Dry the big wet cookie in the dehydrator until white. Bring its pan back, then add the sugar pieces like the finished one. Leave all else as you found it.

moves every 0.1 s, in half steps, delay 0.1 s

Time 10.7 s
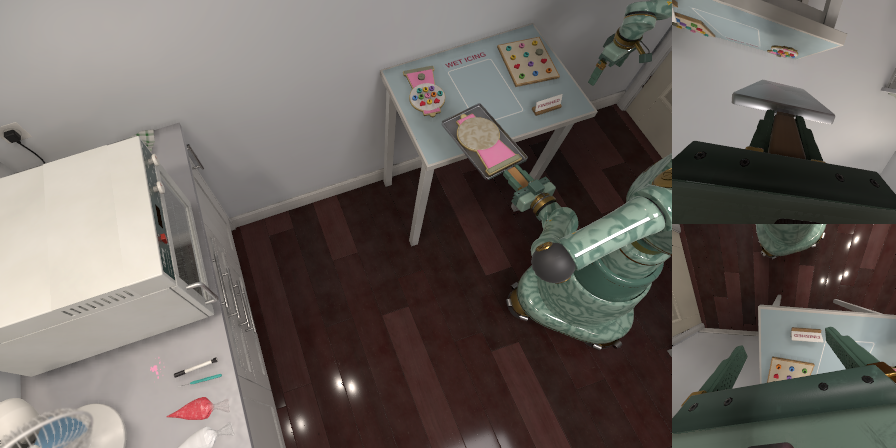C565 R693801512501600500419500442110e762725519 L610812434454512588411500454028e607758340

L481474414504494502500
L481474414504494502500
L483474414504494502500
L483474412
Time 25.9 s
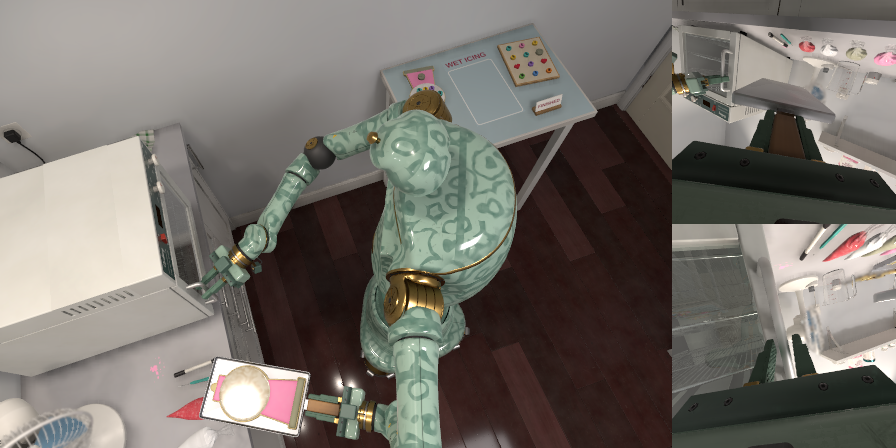C565 R388797339424526440562500422011e470772431 L461800269402509518482500402028e521727234

R502498502
R511500507500498500500
R525500512500496500500
R535500519500494500500
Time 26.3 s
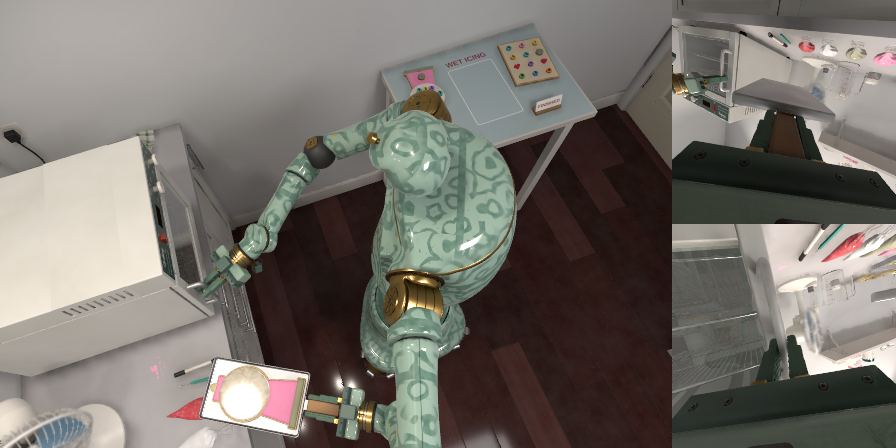C565 R389797339425526440563500422012e470772432 L461801268402509518482500402028e521727234

R544500524500492500500
R559500535500488502500
R574500546500484502500 L500496504
R583502559500482500500e522496598 L497494514502506504500
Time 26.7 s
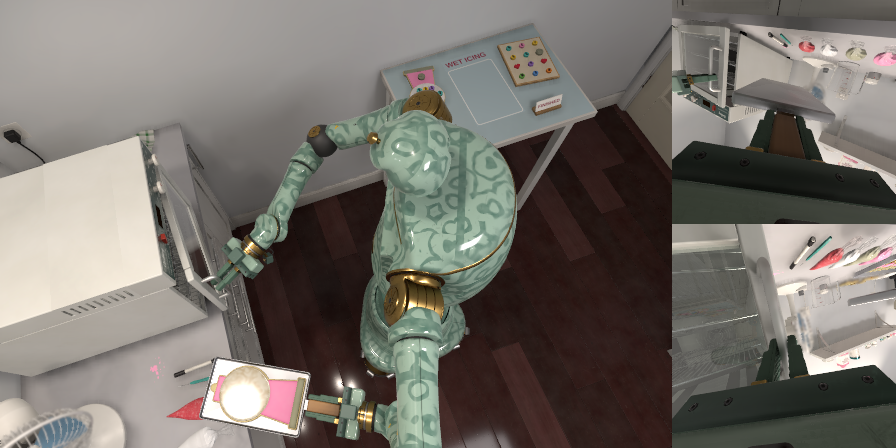C565 R402797346431526432570500429012e473774447 L461801269402509518482500402028e521727234

R587502565500482500500 L492492523501512506500
R584502573502480500500 L487492533500516506500
R580502577502480500500 L485492539500518506500
R575502583500482500500 L484492545501522506500
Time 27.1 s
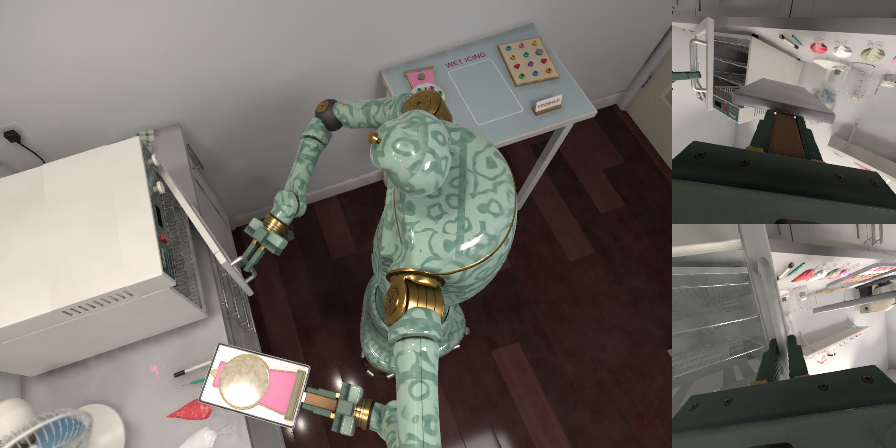C565 R418797358441526423579500439012e478772463 L459800274404509527473500404028e520727234

R571502586500482500500 L484492547501522506500
R565504592502480500500 L484492549501522506500
R559504593502480500500 L484490547501522506500
R552504597502482500500 L484490547503524506500
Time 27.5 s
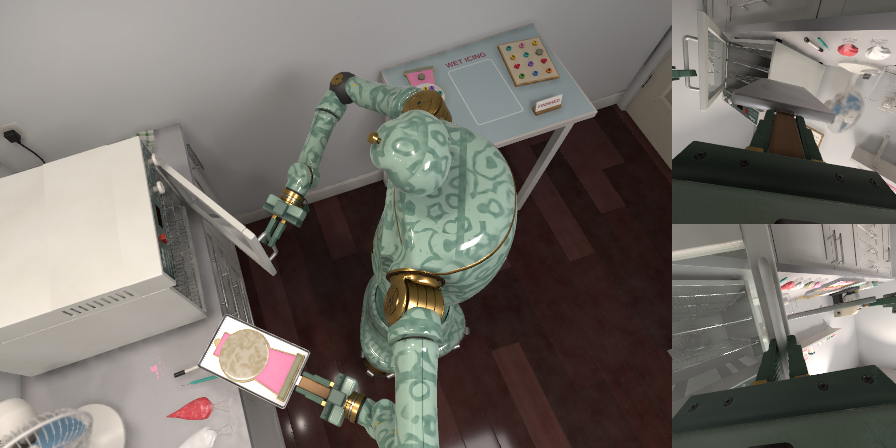C565 R433797375454525415588500452012e489766483 L456799284410508543457500410028e519728234

R548504600502484500500 L482492547503524506500
R542502604502484500500 L482492547503522506500
R536502603502482500500e564460549 L484492545501522506500
R529502607500482500500e559466539 L487492541501520506500
